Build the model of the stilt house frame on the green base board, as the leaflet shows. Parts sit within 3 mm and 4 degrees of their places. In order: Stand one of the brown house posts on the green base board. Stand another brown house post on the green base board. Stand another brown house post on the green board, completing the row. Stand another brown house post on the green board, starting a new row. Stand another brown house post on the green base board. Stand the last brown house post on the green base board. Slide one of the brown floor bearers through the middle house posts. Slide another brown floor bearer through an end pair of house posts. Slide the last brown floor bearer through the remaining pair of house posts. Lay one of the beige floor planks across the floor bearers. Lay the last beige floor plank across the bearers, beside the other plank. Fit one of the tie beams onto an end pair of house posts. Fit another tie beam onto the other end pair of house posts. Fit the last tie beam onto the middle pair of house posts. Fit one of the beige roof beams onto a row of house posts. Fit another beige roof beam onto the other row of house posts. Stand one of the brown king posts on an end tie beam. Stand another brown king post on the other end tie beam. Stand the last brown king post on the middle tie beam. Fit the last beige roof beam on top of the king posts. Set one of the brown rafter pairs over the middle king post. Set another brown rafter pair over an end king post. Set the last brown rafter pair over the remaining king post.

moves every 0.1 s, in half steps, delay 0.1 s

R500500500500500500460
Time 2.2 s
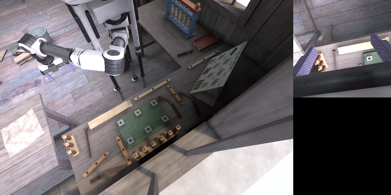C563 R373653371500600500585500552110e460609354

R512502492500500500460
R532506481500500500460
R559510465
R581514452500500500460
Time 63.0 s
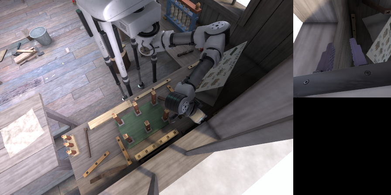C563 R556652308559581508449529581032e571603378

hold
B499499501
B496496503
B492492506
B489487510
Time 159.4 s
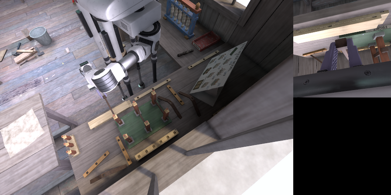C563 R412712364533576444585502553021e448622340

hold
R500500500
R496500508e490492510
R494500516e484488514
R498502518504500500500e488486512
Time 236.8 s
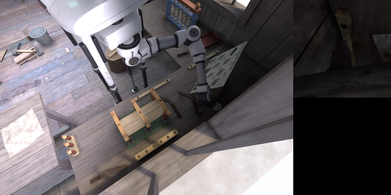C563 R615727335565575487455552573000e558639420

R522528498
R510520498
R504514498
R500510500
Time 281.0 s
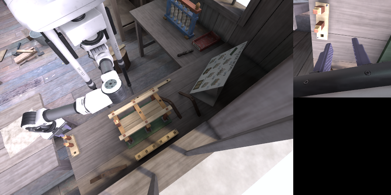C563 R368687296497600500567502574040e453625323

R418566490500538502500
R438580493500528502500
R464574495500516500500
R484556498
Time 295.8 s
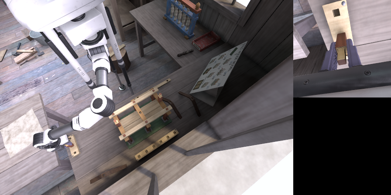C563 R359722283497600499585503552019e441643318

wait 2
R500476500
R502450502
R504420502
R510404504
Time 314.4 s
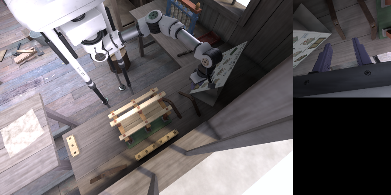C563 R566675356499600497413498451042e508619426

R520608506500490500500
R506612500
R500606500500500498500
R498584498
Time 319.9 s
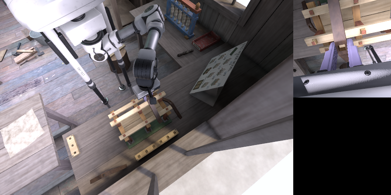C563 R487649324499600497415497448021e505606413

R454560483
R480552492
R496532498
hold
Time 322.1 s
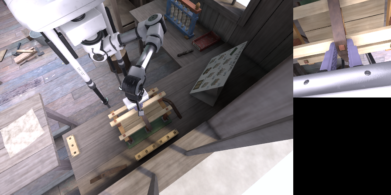C563 R480665322498600496415496448022e507611410

hold
hold
hold
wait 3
R502478502
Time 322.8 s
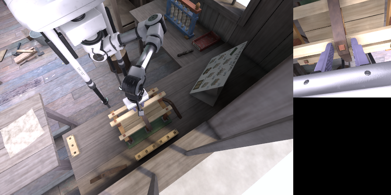C563 R480665322498600497415496448036e507611410

R510458506502498502506
R538460523506496504500
R569480541512494508500
R589494552514490512500
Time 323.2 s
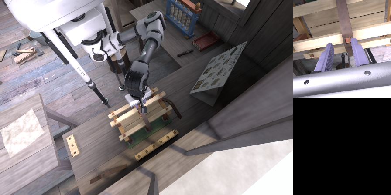C563 R490658328494600502417496445042e506609414

R595498556516490512500
R595500556516490510500
R593500556516492510500
R593502556516490512500
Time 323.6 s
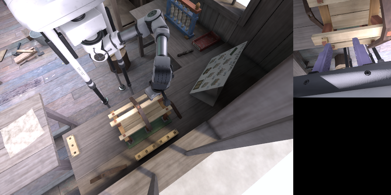C563 R510658339485598512421495439042e506612420

R593508554516490512500
R587528550516490510500e500500498
R575552543514492506500e502504496
R553578529510496504500
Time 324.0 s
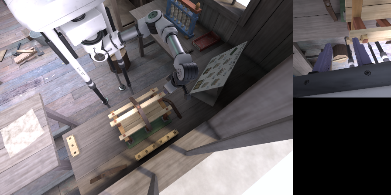C563 R526664348478595520425496434042e507613420

R530598515
R512610506502500500500e508526498
R504610502e506522496
R500606500e508532496
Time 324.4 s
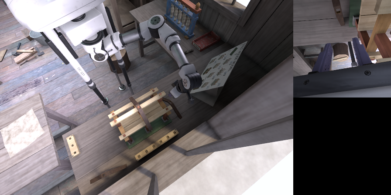C563 R530686350476595522425497433042e509620420

R500602498
R500582500
R500556500
R500528500
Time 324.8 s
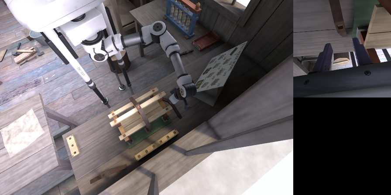C563 R530703350476595522426497433042e511628419

R500510500
hold
hold
hold
R500516500
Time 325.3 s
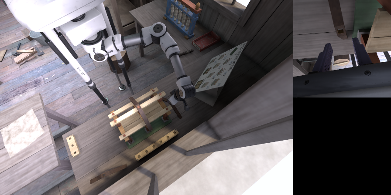C563 R530704350477595522426497433042e511629419

R500534500
R500548500
R500550500
R500542500
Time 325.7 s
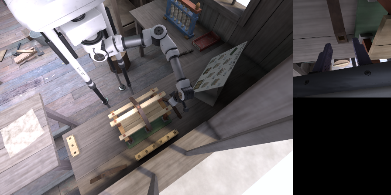C563 R529714350476595522426497433042e512633418

R500530500
hold
R500504500
hold
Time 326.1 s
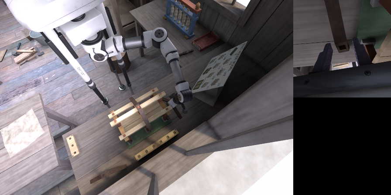C563 R529717350476595522426497433042e512635417

R500500500500500500460
R500500500500500500460
R500500500500500500460
hold
R500500500500500500465
hold
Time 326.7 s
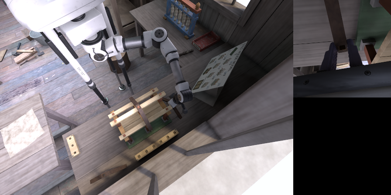C563 R529717350477595522426497433021e512635417

hold
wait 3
R500478500
R500452500
R500424500
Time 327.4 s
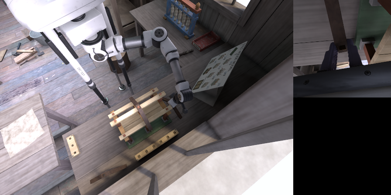C563 R530710350477595522426497433021e511633418

R500406502
R500394500
R500392500
R500392500
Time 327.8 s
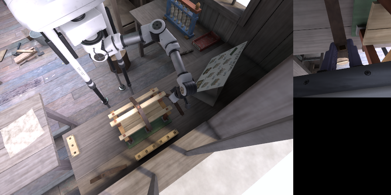C563 R530692350477595522425497433021e509622420

R500392500
R496392498
R488394496500502500500
R468404485500508500500
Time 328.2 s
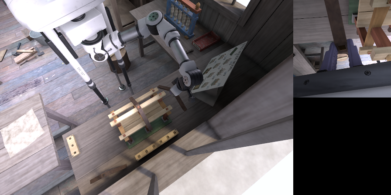C563 R529669350477595522425497434021e506611419

R448420475500514500500
R431450465502520500500
R425480461502520500500
R439506469500516502500
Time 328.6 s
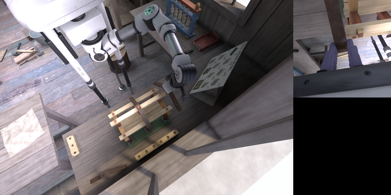C563 R516658344481595525417498444021e504604416

R460516479498510502500
R482514490
R494506496500502500500
hold
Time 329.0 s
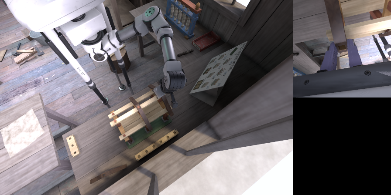C563 R510660341481595525415497448021e504605414

hold
hold
R500504500
R500508500
R500510500
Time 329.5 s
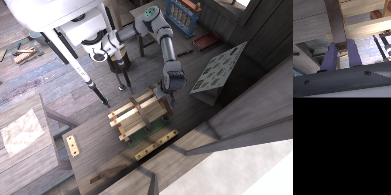C563 R510661341481595526415497448021e505605414

R500510500
R500510500
R500510500
R500510500
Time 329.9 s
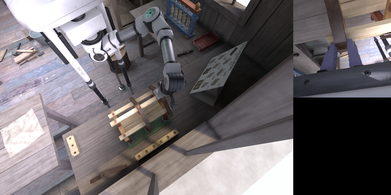C563 R510663341481595525415497448021e505606414

R500510500
R500510500
R500508500
R500506502
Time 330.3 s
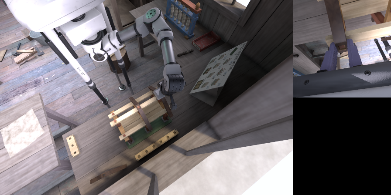C563 R510665341481595525415497448021e505607414

hold
R500500500
hold
R500500500500500500515
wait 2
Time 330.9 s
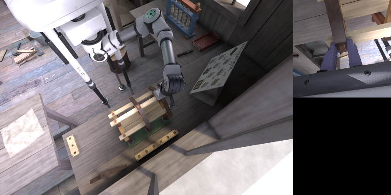C563 R510665341481595525415497448021e505607414

hold
hold
hold
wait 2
R500476500
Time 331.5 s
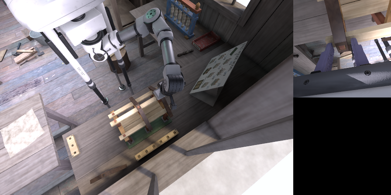C563 R510665341481595525415497448036e505607414

R500450500
R500422502
R500410500
R500420500
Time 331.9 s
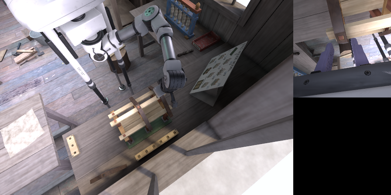C563 R511651341481595525415497448036e503601414

R500440498
R500468498
hold
hold
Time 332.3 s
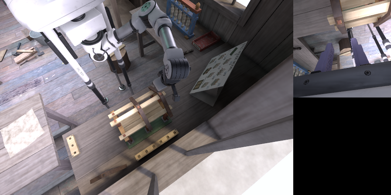C563 R511643341481595525415497448036e501598413

hold
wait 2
B498496498
B494489493
B490481488
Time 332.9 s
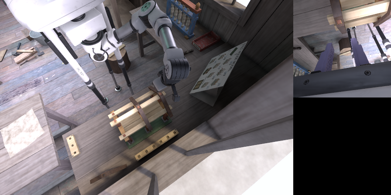C563 R510643340481595526415497448036e499598411

B486474484
B483468481
B481464478
B480461476
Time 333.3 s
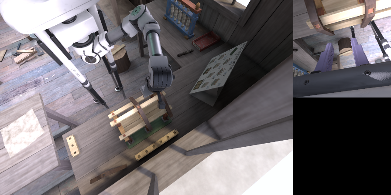C563 R491643331483595526412497452036e483598402

B479460475
B479460476
B480463477
B482467480
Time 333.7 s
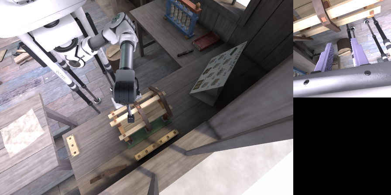C563 R464643320485595528409497459036e461598391

B485472483
B489478487
B493486491
B497494495
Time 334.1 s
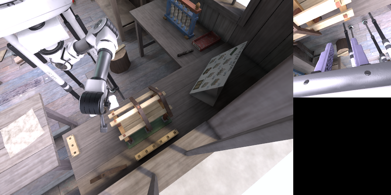C563 R446643313486595528407498463036e448598385

hold
hold
hold
hold
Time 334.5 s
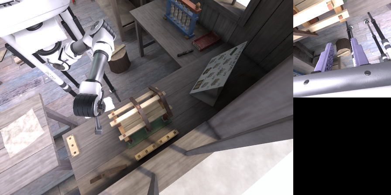C563 R445643313486595528407497463036e448598385

R494512482498488498506
R491526460498476494500
R483542438498462490500
R479552422496452488500
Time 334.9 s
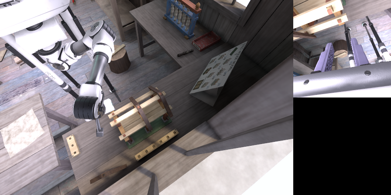C563 R443646307485595526412499453042e447599380

R478558412494446488500e507536442
R476560408492444488500e507542440
R476560408492444488500e499532440
R478560410494444486500e491522438
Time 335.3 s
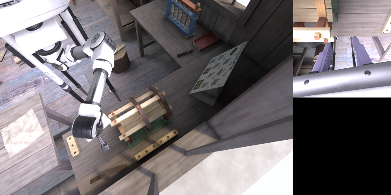C563 R438660287483597516440503420042e448605367

R478558408494444486500e493538436
R478560408492444486500e491542436
R478560408492444486500
R480558408492444486500
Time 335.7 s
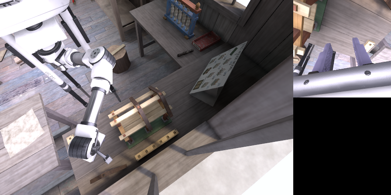C563 R433671270486599508472504404042e445612354

R480556408492444488500
R480560410492444488500
R482566414494446488500
R483572422494452488500
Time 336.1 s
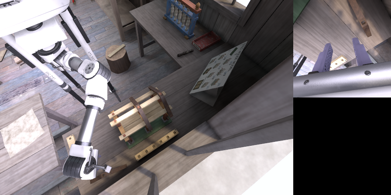C563 R429684251492600501512502401042e438618339

R487580438494462490500
R491582456496474494500
R496572476498484496500
R498552490
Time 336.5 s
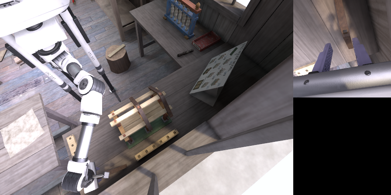C563 R426700240497600498537499407042e432627330

R500528498
hold
hold
hold
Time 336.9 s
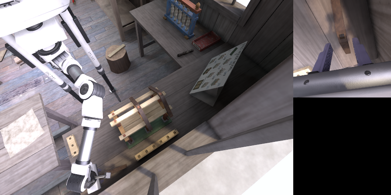C563 R426706239498600498538499408042e432628329

hold
hold
R502498500
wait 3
R500518500
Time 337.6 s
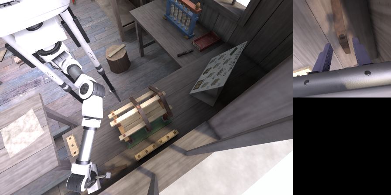C563 R426705239498600497538498408042e432628329

R500536500498500500500
R500550500
R500550500
R500542500
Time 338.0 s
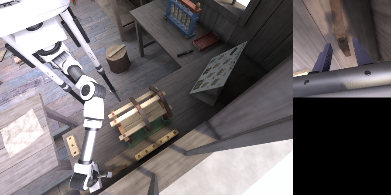C563 R426713239498600497538498408042e433633329

R500530500
R500516500
hold
hold
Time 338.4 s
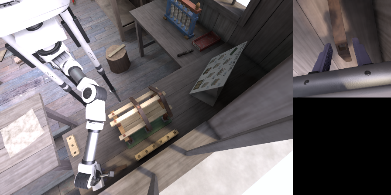C563 R426718239498600497538498408042e433635328

R500498500500500500460
R500498500500500500460
R500500500500500500460
R500500500500500500462
hold
